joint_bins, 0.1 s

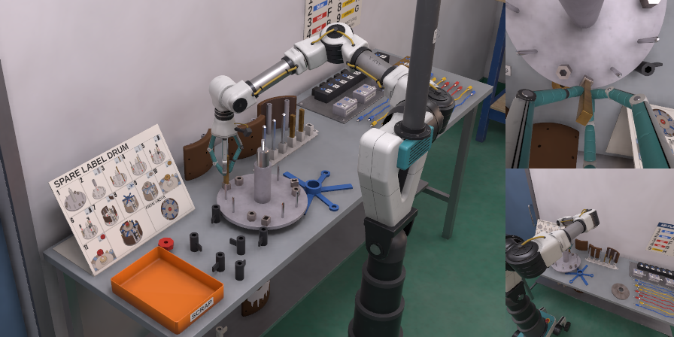R joints 102 18 -115 91 100 -68 -4, 614 -19 110, 0 2 -100, 30 95 2, 5, tips 0 -17 198, 4 3 199, -4 3 198. Torso joints 400. Base. Camera -708 1463 1463, 52 -64 -56, -77 -63 1

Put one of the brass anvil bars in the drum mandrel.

128 128 128 127 128 128 127 6 128 126 128 130 129 128 126 129 128 128 128 128 128
